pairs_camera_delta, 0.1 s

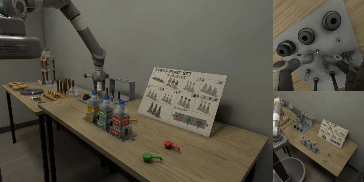R -261 30 1287, -3 97 23, -17 -23 96, 22, tips 0 -24 158, 30 125 157, 0 22 160, -30 125 157. Base. Camera 381, 3 -97 -23

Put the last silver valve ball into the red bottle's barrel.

position x=+0 y=+1 z=+0 rotation rx=+0.1 ry=+0.1 rz=+0.0 grip=+1 thumb thumb_x=+0 thumb_y=-1 thumb_z=+0 index index_x=+0 index_y=-1 index_z=+0 middle middle_x=+0 middle_y=+0 middle_z=+0 ring ring_x=+0 ring_y=+0 ring_z=+0 | base forward=+0 left=+0 turn_left=+0.0
